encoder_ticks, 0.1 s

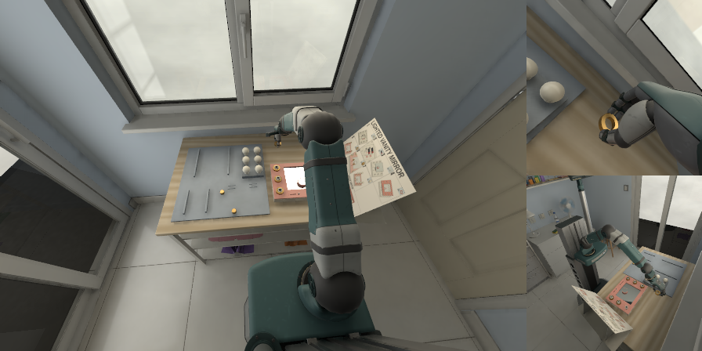R joints 0 50 78 15 0, 761 20 860, 1 0 -100, 100 0 1, 30, tips 15 23 124, 22 68 125, 4 69 125. Torso joints 583. Base. Head -5 52. Camera 15 166 1528, 61 -6 -79, -9 -100 0
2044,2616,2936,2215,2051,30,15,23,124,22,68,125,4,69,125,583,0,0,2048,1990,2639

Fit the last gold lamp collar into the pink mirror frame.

2100,2565,3040,2169,2046,15,16,34,122,21,61,124,4,66,124,583,0,0,2048,1989,2639
